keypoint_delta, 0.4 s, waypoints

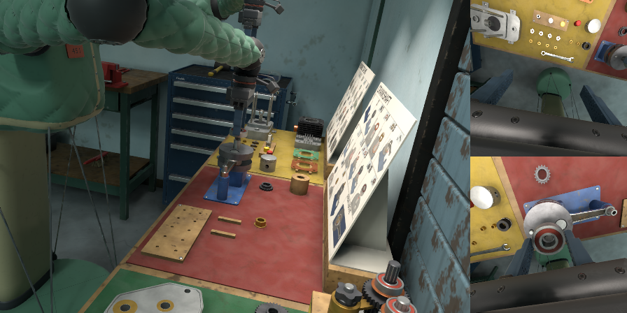R 44 312 1077, -1 100 -1, -21 -1 -98, 52. L 59 113 1377, 0 100 0, -20 0 -98, 110. Base. Camera 475, 4 35 94, 99 -11 0

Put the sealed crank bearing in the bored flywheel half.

R500510499498501495500501507 L500500500 B500500500
